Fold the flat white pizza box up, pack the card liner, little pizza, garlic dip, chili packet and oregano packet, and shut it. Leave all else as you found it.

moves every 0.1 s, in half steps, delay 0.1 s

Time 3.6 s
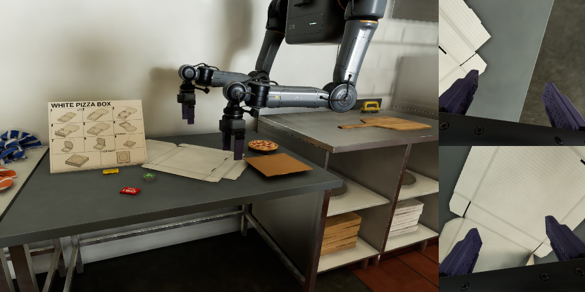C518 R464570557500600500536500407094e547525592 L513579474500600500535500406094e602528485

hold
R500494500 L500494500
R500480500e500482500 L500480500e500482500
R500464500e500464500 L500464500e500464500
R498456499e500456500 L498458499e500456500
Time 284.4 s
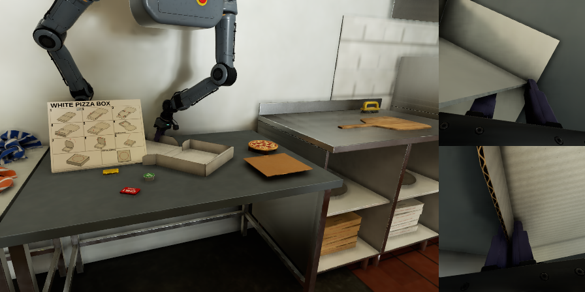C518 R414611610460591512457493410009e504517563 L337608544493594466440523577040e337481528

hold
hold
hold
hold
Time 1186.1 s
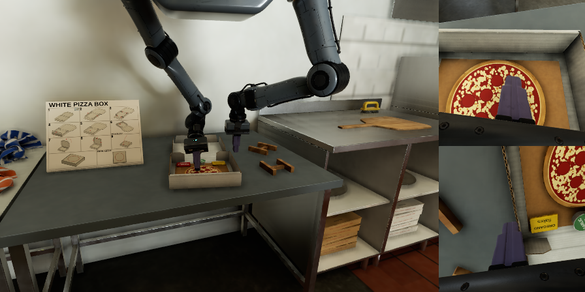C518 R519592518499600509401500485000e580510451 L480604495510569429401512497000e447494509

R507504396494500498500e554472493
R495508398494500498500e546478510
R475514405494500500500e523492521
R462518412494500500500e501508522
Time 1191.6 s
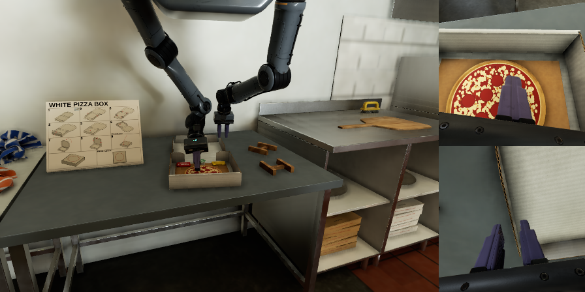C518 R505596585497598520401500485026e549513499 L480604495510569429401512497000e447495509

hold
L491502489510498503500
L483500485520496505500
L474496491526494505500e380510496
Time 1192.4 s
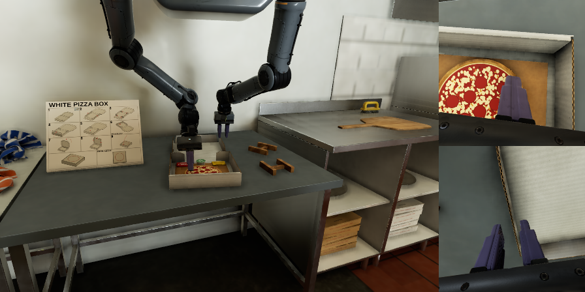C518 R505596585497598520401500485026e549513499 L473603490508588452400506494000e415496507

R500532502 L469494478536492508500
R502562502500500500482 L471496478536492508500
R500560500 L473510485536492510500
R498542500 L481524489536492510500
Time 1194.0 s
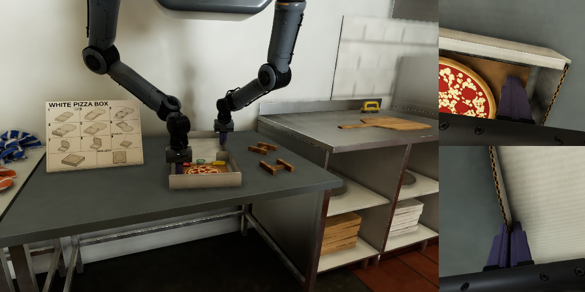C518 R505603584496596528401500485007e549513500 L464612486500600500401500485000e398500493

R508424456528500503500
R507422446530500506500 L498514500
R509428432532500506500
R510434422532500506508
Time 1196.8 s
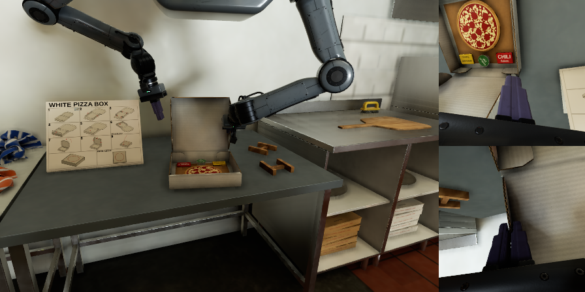C518 R512575539487555583401500485007e587509461 L442557517527596506405526517000e359461489

L485482603507516486500e505480522
L485482603507514488500e510480533
L491484604502508492500
L505484596
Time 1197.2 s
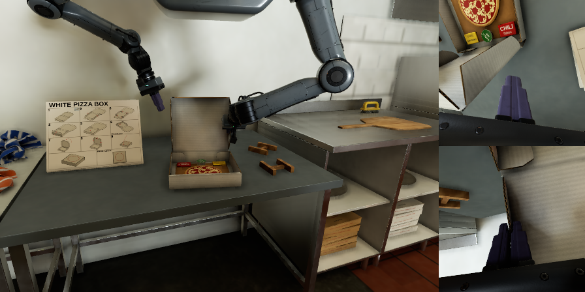C518 R512575539487555583401500485007e587510461 L438553540536593506410533529000e359456493

R500504500500500500500 L545488566
L584494532
L600500497e549518551
L591500477
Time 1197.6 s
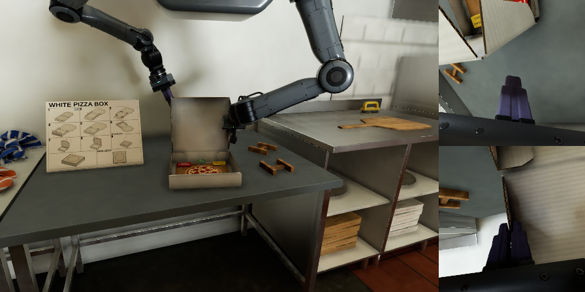C518 R512575539487555583401500485007e587510461 L451551552537593505411534529000e368458505

L556500467
L522502461
L504502466
L503502476
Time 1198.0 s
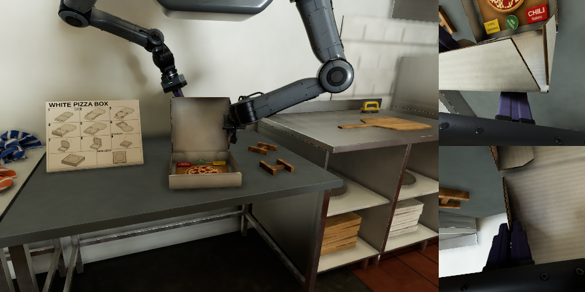C518 R512575539487555583401500485007e587510461 L461551544537593506411534529000e373461509

L503500486
hold
hold
R500500504500500500519
hold
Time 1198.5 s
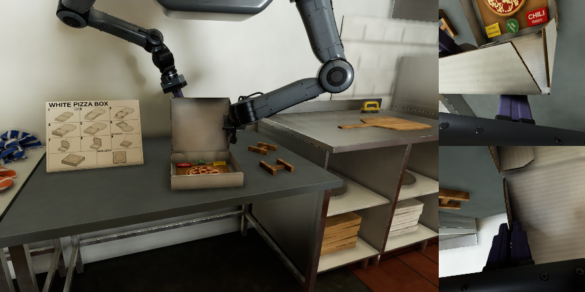C518 R512575539487555583401500485007e587510461 L462551542537593506411534529000e373462508

hold
hold
R500502500
hold
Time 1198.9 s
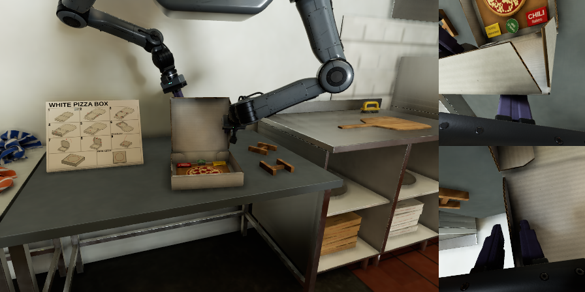C518 R512575539487555583401500485026e587510461 L462551542537593506411534529000e372462508

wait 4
R500498496
R503488480
R506476460
R509464444e517486473
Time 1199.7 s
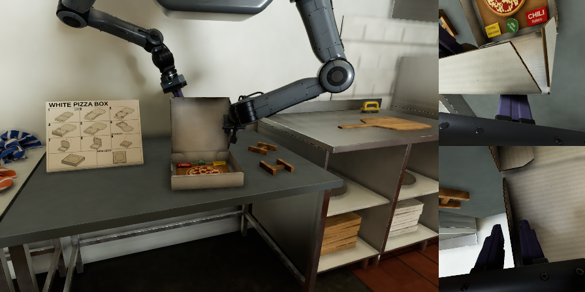C518 R512574537487555583401500485026e587509460 L462551542537593506411534529000e373462508

R509464432498500500474e518482469
R506494418490500497500e510486462
R501530406480500495500e498490460
R499544402476500495500e494492462
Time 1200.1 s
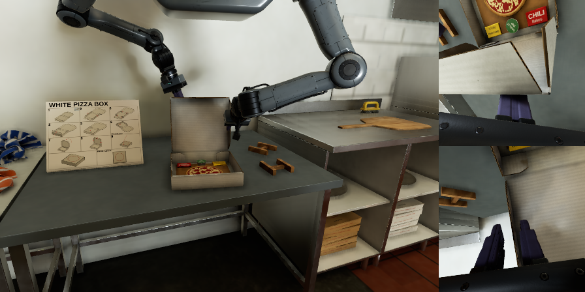C518 R514569522487558581401500485026e591506452 L462551542537593506411534529000e373462508

R499546402474500497500
R499546402474500497500
R497546400472500495500
R497546400472498495500
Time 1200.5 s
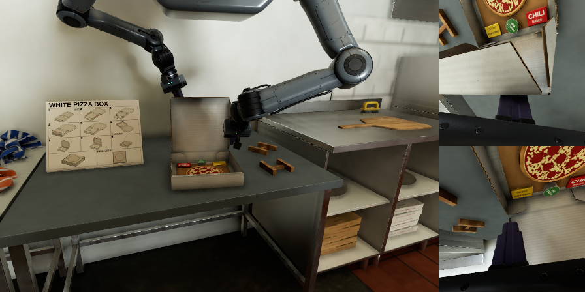C518 R514579501489572568401500485000e590504444 L462551542537593506411534529000e373462508

R499546406474498497500e491494476
R498554424474500497500e489500489
R497560448474500495500
R495548478474500495500
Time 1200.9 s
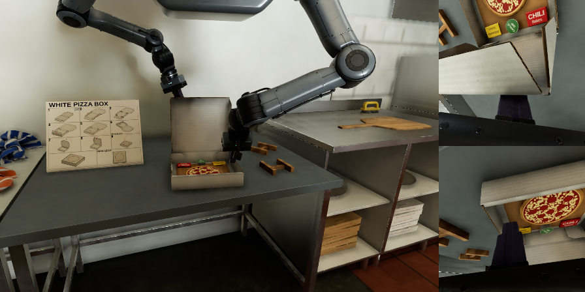C518 R513590480491585552401500484000e587502438 L462551542537593506411534529000e373462508

R498532500474498497500
R500522508484498499500
R502518504494500500500
R498516498
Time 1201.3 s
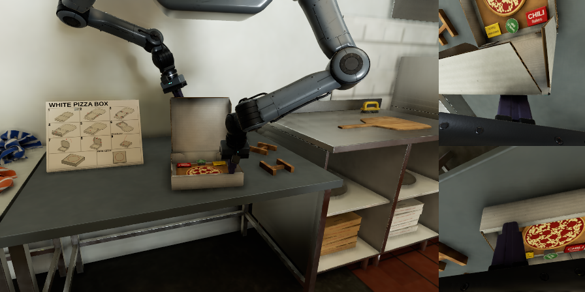C518 R513598478494592538401500483000e586504440 L462551542537593506411534529000e373462508

R500512500
R500508500 L500500500
hold
hold
L508500458500498500500
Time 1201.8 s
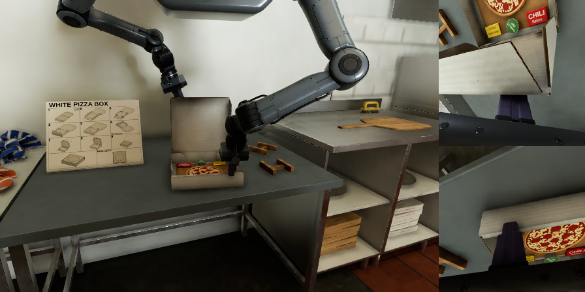C518 R512600478493593537401500483000e585504440 L462551542537593506411534529000e373462508

L516500419500494500500
L514504417e487510479
L511508434
L509510442
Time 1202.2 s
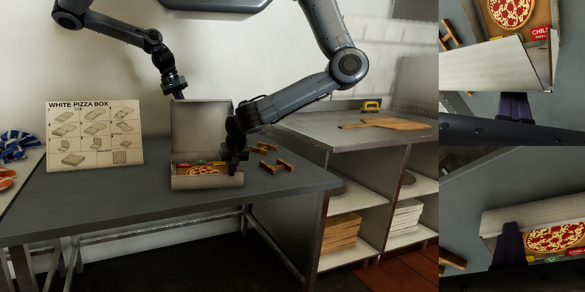C518 R512600478493593537401500483000e585504440 L464551531537593507410534527000e370464504

L511514436
L512526423
R500508502 L515540411
L512542423e503534474
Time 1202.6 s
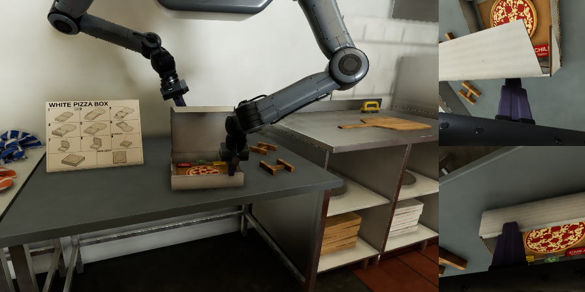C518 R512600478494593537401500483000e585504440 L467555515537593507410534527000e369469500

L509538446
L506536458
L506540456
L506554452
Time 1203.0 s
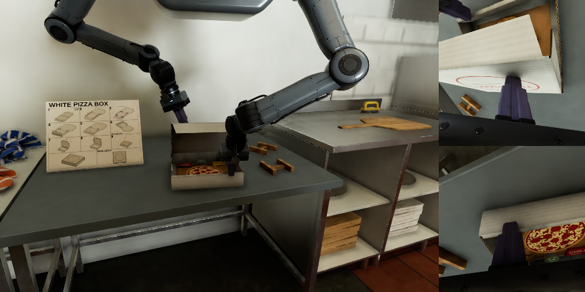C518 R512600478493593537401500483000e585504440 L469564501537593507410534527000e370476494

L509566450e513536475
L506566456e515532481
L506558468
L503548478
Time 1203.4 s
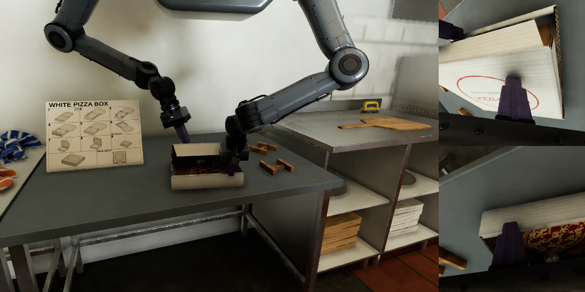C518 R512600478493593537401500483000e585504440 L471578491537593507410534527000e372483489

L501538486
L501534490
L501534490
L500528492
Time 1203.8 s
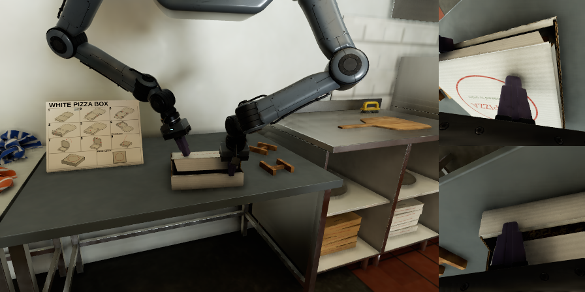C518 R512600478494593537401500483000e585504440 L472587487537593507410534527000e375488486

L500522494
L500512498
L498504500
hold
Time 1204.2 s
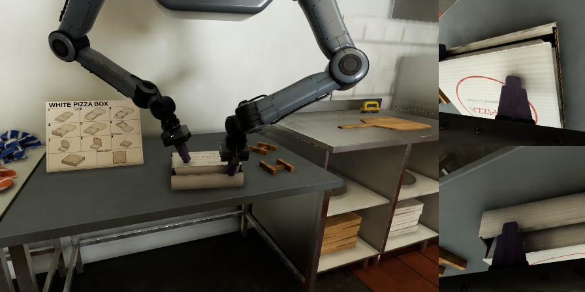C518 R512600478493593537401500483000e585504440 L472592486537593506410534527000e377490485

hold
L500500502
hold
L502500504
hold
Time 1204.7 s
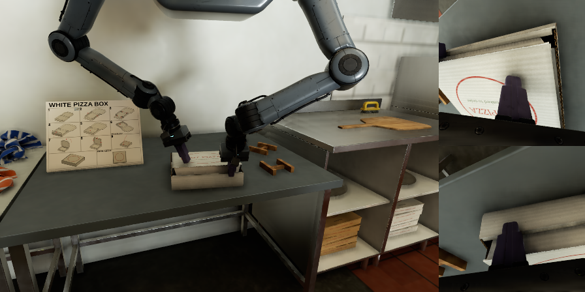C518 R512600477493593536401500483000e585504440 L472592486537593506410534527000e377490485

hold
hold
R508496494
R513484483502498500500 L500502502
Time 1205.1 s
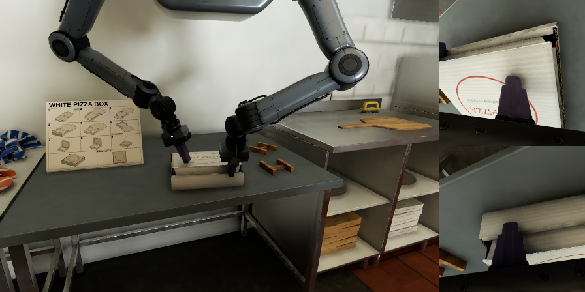C518 R512600477493593536401500483000e585504440 L472592486537593506410534527000e377490485

R514464465 L502514498e508504506
R510452458 L502526496
R505468472 L502528498
R501490490500500498500 L500524498
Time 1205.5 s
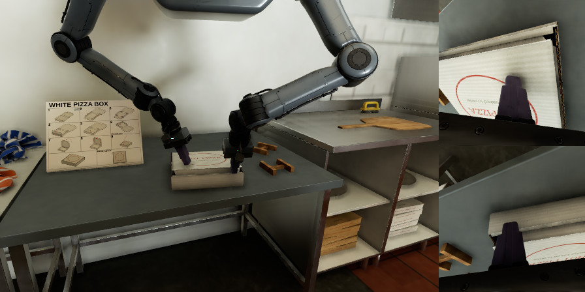C518 R515593471493593537402500482000e589501437 L472595486537593507410534527000e378491486

L500516500
R500500502 L500510500
hold
hold
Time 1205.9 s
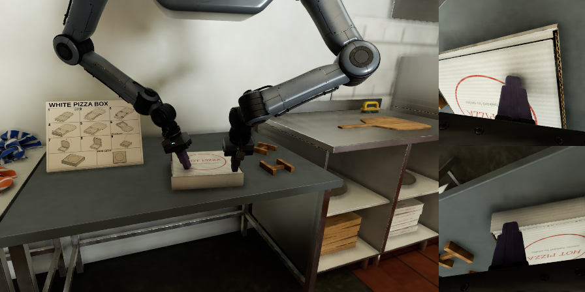C518 R515592469494593537402500482000e589500436 L472598486537593507410534527000e380493485

hold
hold
hold
L498500498
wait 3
R503482510492500500540 L498482498498490508540
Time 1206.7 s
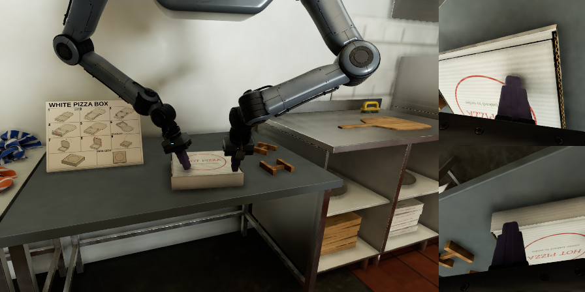C518 R515592470494593537402500482000e589500436 L472598486537593507410534527000e380493485

R507466520482500497540e517498519 L496464498493480518540
R514470535480500497540 L492456502491476520540
R516484547480500497540 L486458501493478518540
R517490551480500495540 L474464495493478518540e498500500
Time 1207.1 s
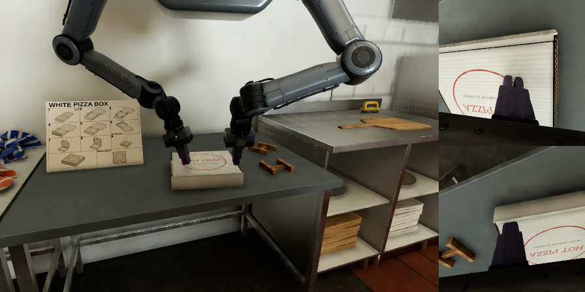C518 R516587473495596529402500482000e592500439 L471593485529596507405527517003e380492485

R517490553480500495540 L464470492491478520535
R515490553480500497532 L458478494491478520500
R515490551480500497500 L456484490491478520500
R518490549480500497500 L453486488491478520500
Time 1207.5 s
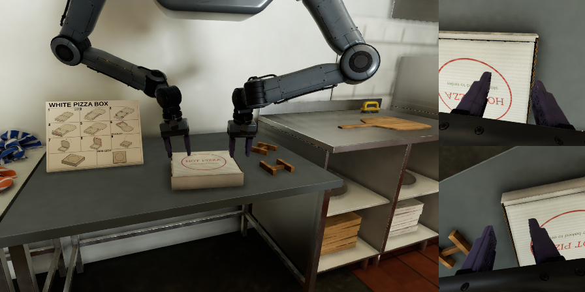C518 R521584486498599512402500482056e595501444 L464585484512599504401512496060e379493483

R518490545482500497500 L456486490493480518500
R513494527490500497500 L472492495495488512500
hold
R502500502500500500500
